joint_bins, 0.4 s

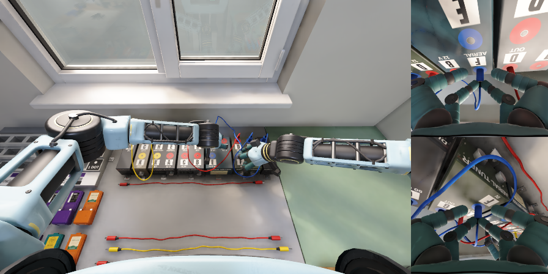R joints 87 62 -119 122 48 -37 -53, 442 -156 87, 41 34 -84, -67 74 -3, 32, tips 19 -24 109, 19 24 109, -19 5 129, -19 -12 131. L joints 76 14 -104 91 43 -66 -7, 515 -27 86, 53 -9 -85, 17 99 0, 32, tips 19 24 109, 19 -24 109, -19 -8 130, -19 10 130. Torso joints 725. Base. Head 0 53. Camera 116 -1 638, 61 0 -79, 0 -100 0

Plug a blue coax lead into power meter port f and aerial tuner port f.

136 135 130 138 136 121 123 72 128 128 128 128 128 128 128 128 128 128 128 128 133 132 132 139 131 121 128 73 128 128 128 128 128 128 128 128 128 128 128 128 128 128 128 128 128 128
